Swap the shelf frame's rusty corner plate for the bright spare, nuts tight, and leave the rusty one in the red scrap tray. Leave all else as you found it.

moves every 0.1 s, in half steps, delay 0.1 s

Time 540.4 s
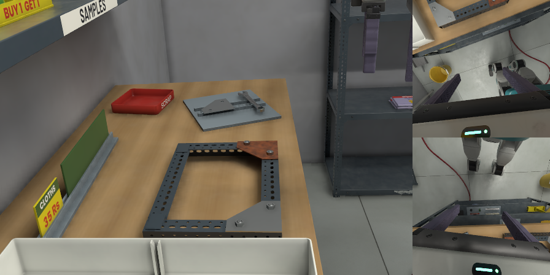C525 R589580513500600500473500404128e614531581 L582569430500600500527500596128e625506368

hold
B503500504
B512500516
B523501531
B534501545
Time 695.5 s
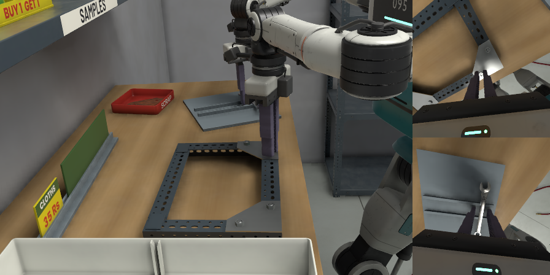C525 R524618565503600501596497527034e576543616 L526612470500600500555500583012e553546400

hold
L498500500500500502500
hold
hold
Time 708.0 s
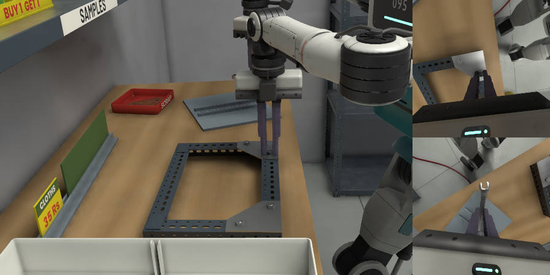C525 R527597545500600500433500426013e564533610 L526612470500600500599500484012e553548400

L500500500500524500500
L500500500500564500500
L500500500500592500500
L500500500500602500500
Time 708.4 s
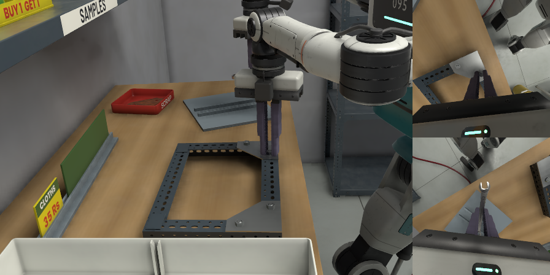C525 R527597545500600500433500426013e564533610 L526612470500600500589500454012e553548400

L500500500500604500500
L500500500500602500500
L500500500500602500500
L500500500500602500500
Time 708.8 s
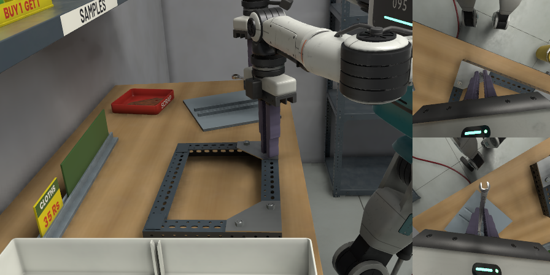C525 R527597545500600500433500426013e564533610 L526613470500600500532500405012e553548400

L500500500500602500500
L500500500500602500500
L500500500500604500500
L500500500500604500500
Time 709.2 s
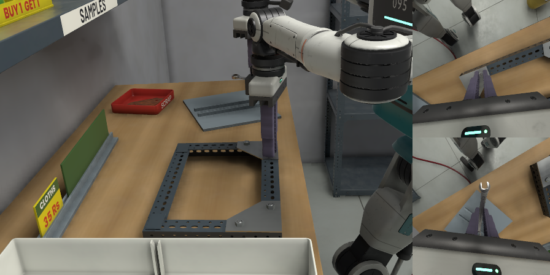C525 R527597545500600500433500426013e564533610 L526613470500600500456500410012e553548400

L500500500500602500500
L500500500500602500500
L500500500498602500500
L500500500498602500500
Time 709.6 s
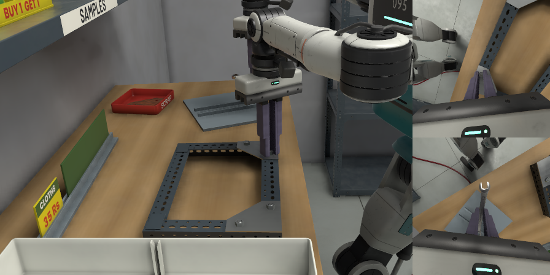C525 R527597544500600500433500426013e564533610 L526613470500600500403500475012e553547400

L500500500500602500500
L500500500500604500500
L500500500500604500500
L500500500500602500500
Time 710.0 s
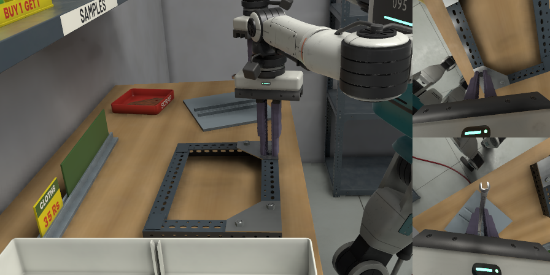C525 R527597545500600500433500426013e564533610 L526613470500600500409500542012e553547400

L500500500500602500500
L500500500500602500500
L500500500498602500500
L500500500498602500500
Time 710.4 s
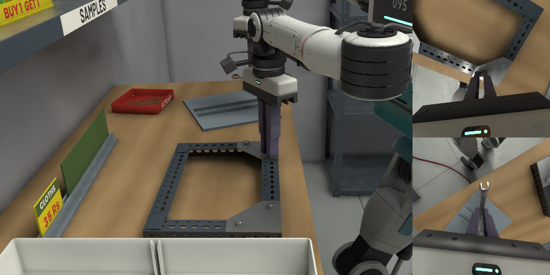C525 R527597545500600500433500426013e564533610 L526613470500600500464500593012e553547400

L500500500500580500500
L500500500500540500500
hold
hold
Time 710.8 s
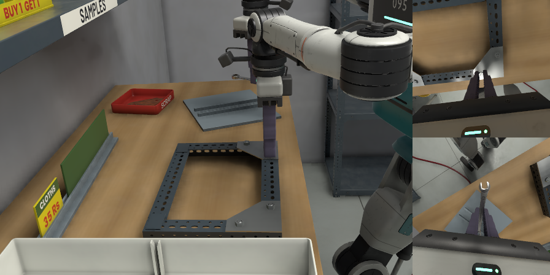C525 R527597545500600500433500426013e564533610 L526613470500600500509500600012e553547400

L500500500500502500540
L500500500500502500540
L500500498500500500540
L500500498500500500540
L500500500500500500540
L500500500500500500523
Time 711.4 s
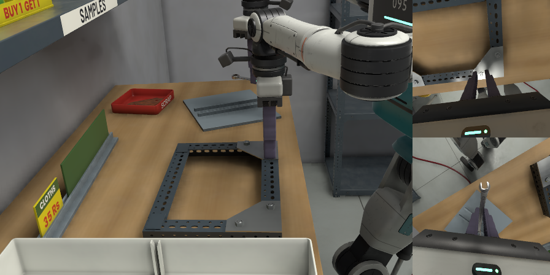C525 R527597545500600500433500426013e564533610 L526613470500600500509500600033e553547399

hold
hold
L500498500
L500486500
L500474498500494498500
